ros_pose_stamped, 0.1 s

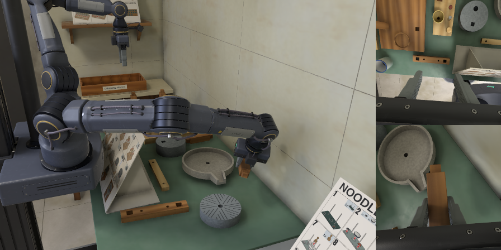R 642 -263 137, 4 49 -87, 87 -44 -21, 31. L 332 332 401, 0 0 -100, 0 -100 0, 58. Base. Camera 119 -1108 726, 31 86 -41, 94 -34 1
right_pose: {position: {x: 0.6419, y: -0.2632, z: 0.1370}, orientation: {x: -0.836, y: -0.486, z: -0.145, w: 0.211}}
right_gripper: {position: 0.0313}
left_pose: {position: {x: 0.3324, y: 0.3324, z: 0.4010}, orientation: {x: 1.000, y: -0.001, z: -0.002, w: 0.000}}
left_gripper: {position: 0.0583}
base: {forward: 0.0000, left: 0.0000, turn_left: 0.000}

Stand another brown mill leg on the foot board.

right_pose: {position: {x: 0.6305, y: -0.2297, z: 0.1724}, orientation: {x: -0.869, y: -0.421, z: -0.109, w: 0.238}}
right_gripper: {position: 0.0000}
left_pose: {position: {x: 0.3323, y: 0.3324, z: 0.4012}, orientation: {x: 1.000, y: -0.001, z: -0.002, w: 0.000}}
base: {forward: 0.0000, left: 0.0001, turn_left: 0.000}
